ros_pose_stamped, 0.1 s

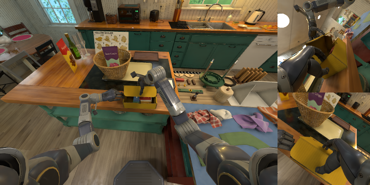R 575 -9 177, -7 23 -97, 99 9 -5, 76, tips 16 0 124, 24 91 125, 6 91 125, -10 40 65, -21 39 59. L 568 138 77, 37 -62 -69, -4 73 -68, 30, tips 15 -24 124, 24 -70 125, 6 -69 125, -10 -40 66, -21 -39 60. Base. Head 0 49. Camera 110 1 678, 65 0 -76, 0 -100 0
right_pose: {position: {x: 0.5752, y: -0.0089, z: 0.1770}, orientation: {x: -0.671, y: -0.732, z: -0.064, w: 0.104}}
right_gripper: {position: 0.0758}
right_thumb: {thumb_x: 0.0158, thumb_y: -0.0002, thumb_z: 0.1241}
right_index: {index_x: 0.0235, index_y: 0.0906, index_z: 0.1251}
right_middle: {middle_x: 0.0061, middle_y: 0.0906, middle_z: 0.1250}
right_ring: {ring_x: -0.0097, ring_y: 0.0401, ring_z: 0.0653}
right_little: {little_x: -0.0210, little_y: 0.0389, little_z: 0.0594}
left_pose: {position: {x: 0.5682, y: 0.1383, z: 0.0765}, orientation: {x: -0.089, y: 0.915, z: -0.354, w: 0.170}}
left_gripper: {position: 0.0303}
left_thumb: {thumb_x: 0.0149, thumb_y: -0.0244, thumb_z: 0.1242}
left_index: {index_x: 0.0236, index_y: -0.0704, index_z: 0.1252}
left_middle: {middle_x: 0.0060, middle_y: -0.0689, middle_z: 0.1251}
left_ring: {ring_x: -0.0098, ring_y: -0.0401, ring_z: 0.0657}
left_little: {little_x: -0.0214, little_y: -0.0391, little_z: 0.0598}
base: {forward: 0.0000, left: 0.0000, turn_left: 0.000}
head: {pan: 0.000, tilt: 0.861}

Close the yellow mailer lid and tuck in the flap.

right_pose: {position: {x: 0.5782, y: -0.0093, z: 0.1594}, orientation: {x: -0.668, y: -0.734, z: -0.087, w: 0.085}}
right_gripper: {position: 0.0617}
right_thumb: {thumb_x: 0.0138, thumb_y: 0.0032, thumb_z: 0.1242}
right_index: {index_x: 0.0236, index_y: 0.0909, index_z: 0.1250}
right_middle: {middle_x: 0.0062, middle_y: 0.0911, middle_z: 0.1247}
right_ring: {ring_x: -0.0098, ring_y: 0.0404, ring_z: 0.0665}
right_little: {little_x: -0.0212, little_y: 0.0394, little_z: 0.0592}
left_pose: {position: {x: 0.5683, y: 0.1377, z: 0.0724}, orientation: {x: -0.088, y: 0.917, z: -0.350, w: 0.168}}
left_gripper: {position: 0.0277}
left_thumb: {thumb_x: 0.0149, thumb_y: -0.0245, thumb_z: 0.1242}
left_index: {index_x: 0.0235, index_y: -0.0646, index_z: 0.1243}
left_middle: {middle_x: 0.0060, middle_y: -0.0692, middle_z: 0.1252}
left_little: {little_x: -0.0211, little_y: -0.0391, little_z: 0.0599}
base: {forward: 0.0001, left: -0.0001, turn_left: 0.000}
head: {pan: -0.001, tilt: 0.861}
